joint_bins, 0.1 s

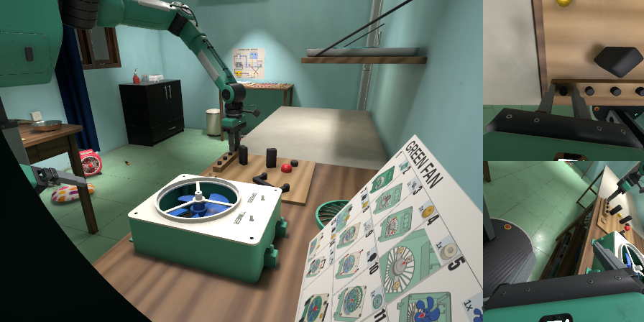R joints -20 6 -17 126 -126 91 -121, 268 -3 863, -13 81 -57, 60 52 61, 110. L joints 59 91 -104 100 81 -46 12, 343 616 809, 0 0 -100, -1 -100 0, 32. Torso joints 728. Base. Camera 864 -255 1153, -46 81 -37, 87 49 -1

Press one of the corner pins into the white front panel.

128 128 128 128 128 128 128 255 128 128 128 128 128 128 128 75 128 128 128 128
